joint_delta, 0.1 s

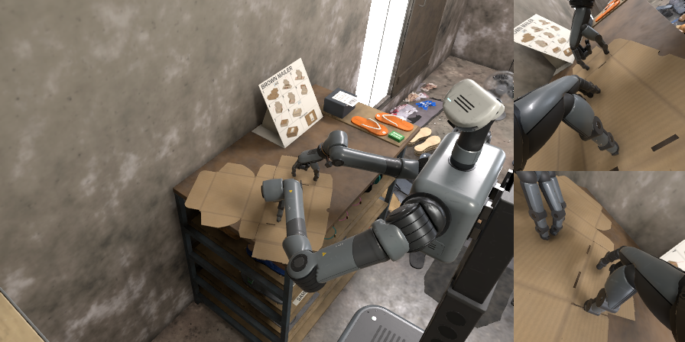R joints 13 23 -26 103 14 -68 21, 584 -153 18, 1 0 -100, 97 24 1, 46, tips 18 5 124, 28 91 125, 6 44 75, -13 40 67. L joints 39 42 -53 98 67 -52 -19, 563 47 16, 2 -2 -100, -37 93 -2, 96, tips 17 13 122, 29 -106 123, 6 -110 124, -18 -107 121. Torso joints 717. Base. Camera -35 1011 1249, 44 -59 -68, -80 -59 0

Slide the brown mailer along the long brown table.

R449493499546447479548507t501492499i500498500m500499499r500500500 L513495490490541478440500t500499500m500506501 B500500500
